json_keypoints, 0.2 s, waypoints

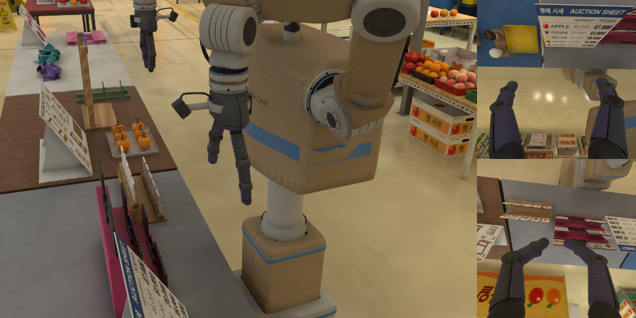R 288 -290 528, 0 0 -100, 0 100 0, 24, tips 0 -21 146, 0 20 146. L 312 353 511, 0 0 -100, 0 -100 0, 126, tips 0 75 146, 0 -74 147. Base. Camera 579 1021 888, -35 -83 -44, -92 39 2
{"right": {"points": [288.0, -289.9, 647.7, 287.8, -311.5, 527.7, 287.8, -268.0, 527.7], "thumb": [0.0, -20.5, 145.9], "index": [0.0, 19.7, 146.4]}, "left": {"points": [311.8, 353.2, 630.7, 311.5, 280.3, 510.6, 311.5, 426.4, 510.8], "thumb": [0.0, 74.5, 146.0], "index": [0.0, -74.1, 146.5]}, "base": [0.0, 0.0, 0.000]}

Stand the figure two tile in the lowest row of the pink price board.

{"right": {"points": [287.7, -292.2, 648.6, 287.6, -314.1, 528.6, 287.6, -270.0, 528.7], "thumb": [0.0, -20.6, 146.4], "index": [0.0, 19.9, 146.5]}, "left": {"points": [311.7, 353.3, 630.6, 311.5, 280.4, 510.5, 311.5, 426.5, 510.7]}}
